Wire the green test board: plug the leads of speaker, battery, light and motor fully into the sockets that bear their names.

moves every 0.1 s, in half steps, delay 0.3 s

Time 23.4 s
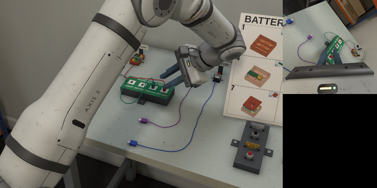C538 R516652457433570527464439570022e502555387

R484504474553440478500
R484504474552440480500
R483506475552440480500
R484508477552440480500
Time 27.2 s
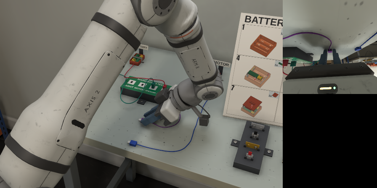C538 R503672439433571522469500405014e503555387

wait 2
R500482500499500496500
R498460501495500489500
R497434507489502474500
R498418514483502463500
R495414523481502455500
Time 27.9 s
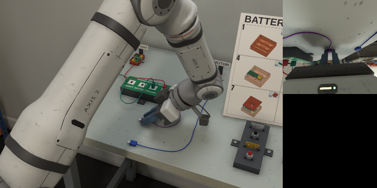C538 R503670440434572522469500405013e500552386

R493420532478502452500
R493432542478502452500
R493440549478502452500
R492452555478502452500
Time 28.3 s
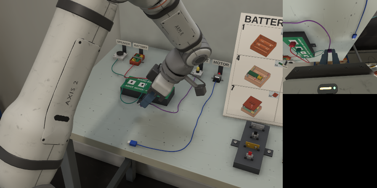C538 R502654443456589513467497406013e483539379

R489462561480502451500
R490474569481504449500
R489484571481504449500
R490498573481504449500
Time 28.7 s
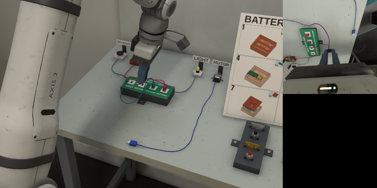C538 R501644452485599500465495406013e473536381

R490512573483502448500
R490530573483502448500
R490544569484502450500
R492562557484502453500
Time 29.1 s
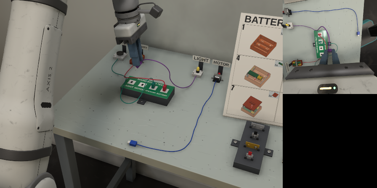C538 R498640466520597486462495408013e465542393

R493570542486500456500
R496564525490500468500
R498548511496500481500
R501524502
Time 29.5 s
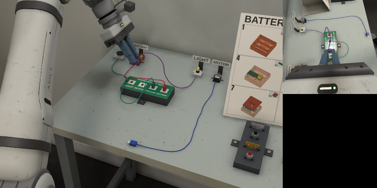C538 R496648480552582475459498409013e457559411

R502508499
hold
hold
hold
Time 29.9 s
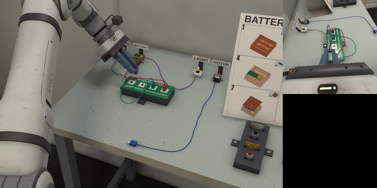C538 R496659484565571471459501409013e454570420

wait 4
R499508498499500498500
R495516496
R490518492497500500500
R488512489497500500500
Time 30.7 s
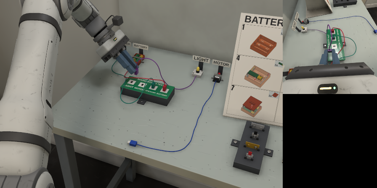C538 R496659483564571471459500409013e454570420

R485506486
R486502488
R490498490
R494500495
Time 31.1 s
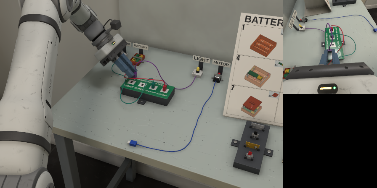C538 R494662482565570470459499409013e453571420

R498502497
R499506498
R500508497
R500512500
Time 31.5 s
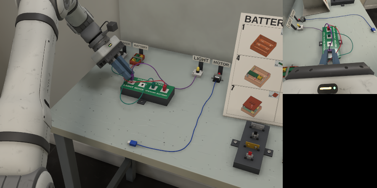C538 R492662480565570470459499409013e452569420

R500518500
R502524499
R502528499
R502532499
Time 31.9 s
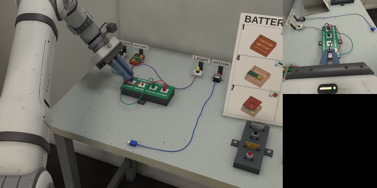C538 R492663480566569470459499409013e452570420

hold
hold
hold
R502514499
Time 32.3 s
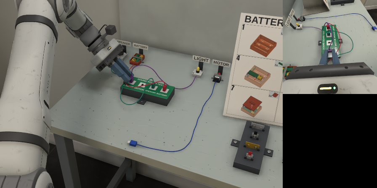C538 R492665480567568470459500409013e451572421

R502506499
R500502500
R500498500
hold
hold
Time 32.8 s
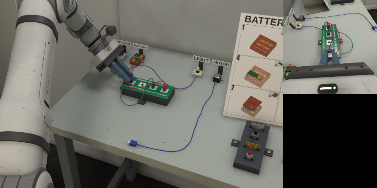C538 R492665480566569470459500409013e451571421

hold
R500496500
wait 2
R499494498500500500515
hold
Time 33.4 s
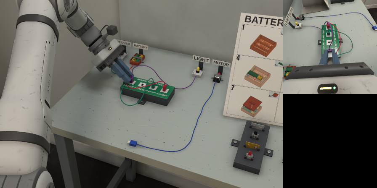C538 R492665480565570470459499409013e452571420

hold
R500502500
hold
hold
hold
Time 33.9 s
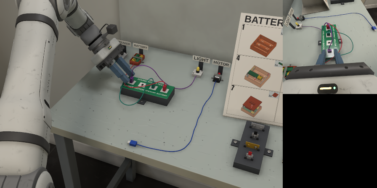C538 R492664480565570470459499409028e452570420

hold
hold
R500502500
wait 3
R490480502
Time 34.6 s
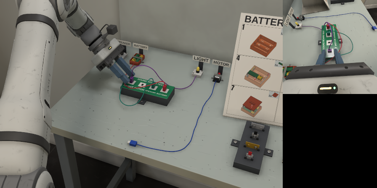C538 R492665480565570470459499409028e452571420

R480460499501500502500
R478444476506500515500
R484442445510500532494
R496454425517500545500
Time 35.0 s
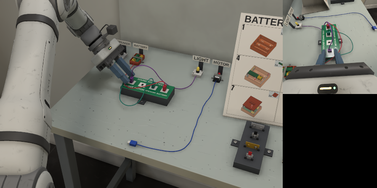C538 R491663481565570470459499409028e451569419

R504474416519498551500
R510492417518498553500
R511498421518498553500
R510502424520500552500
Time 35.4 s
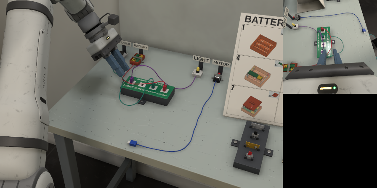C538 R488653471551583476460498409022e454553407

R511502426520500552500
R513504428520498552500
R513508428520498552500
R513510428522498553500
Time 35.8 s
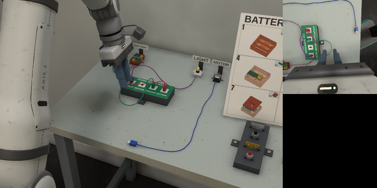C538 R490652453512599491462496408022e465537384

R513512428522498553500
R514516426522498553500
R513520425521498551500
R515526424522498548500
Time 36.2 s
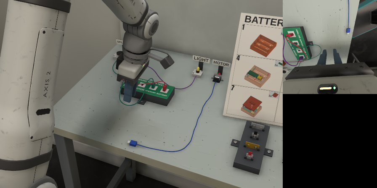C538 R493654438475597506464497407022e475533374

R513532425521498544500
R511538443516498533500
R507536465509498520500
R502522486504498509500
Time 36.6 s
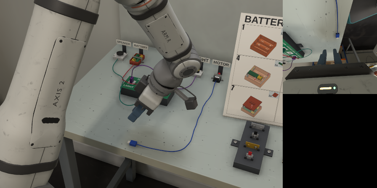C538 R496657424447583518465498406022e486536371

R499508496
hold
R500500500
hold
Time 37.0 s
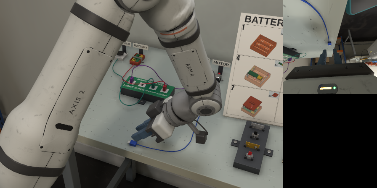C538 R497664416433570524466500406022e498543372

hold
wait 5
R497508502500502500500
R494518502
R491528501500502500500
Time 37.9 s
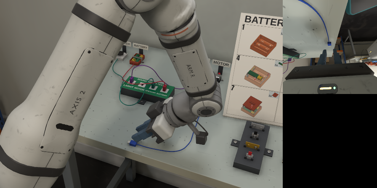C538 R497664416433571524466500406022e498543372

R491532501498502501500
R494530502
R497522502
R498512501
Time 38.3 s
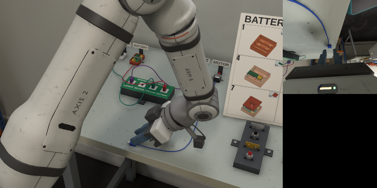C538 R496669416434571525465500406022e500545374

hold
hold
R502500499502500499485
hold
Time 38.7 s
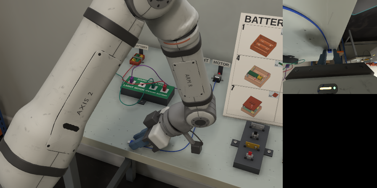C538 R495672417433570525465500406022e502547376

hold
hold
hold
hold
hold
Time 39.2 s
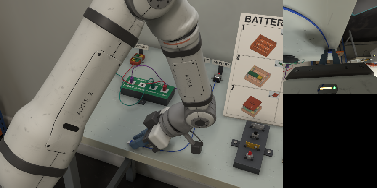C538 R495672416434570525465500406013e502547376

hold
R500482503497502495500
R499462508494502487500
R499444520489500474500
R501440536483500463500
R504444551478500455500
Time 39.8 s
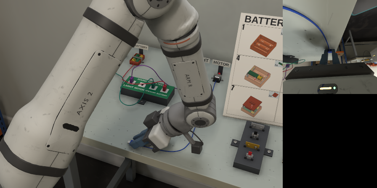C538 R496670417436572525464500407013e498543374

R504452558477500450500
R506462564479502449500
R506468567479502449500
R506476567479502449500
